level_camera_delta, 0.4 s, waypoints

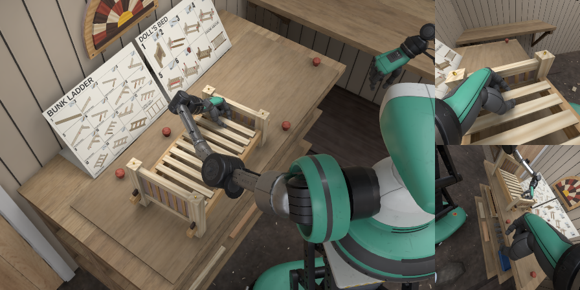R 535 1047 974, -3 100 -1, -97 -4 -25, 16, tips 15 26 124, 15 69 125, 6 44 74, -10 40 66, -22 39 59. L 28 1199 950, 49 85 -21, -49 6 -87, 11, tips 16 -27 124, 16 -62 126, 6 -44 65, -10 -42 58, -22 -41 52. Base. Camera 1320, 0 82 58, 100 0 0

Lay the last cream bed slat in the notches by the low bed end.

R500500500t500500500i500500500m500500500r500500500l500500500 L499500500500500500499t500501500i501500500m500500500r500500500l501500500 B500500500
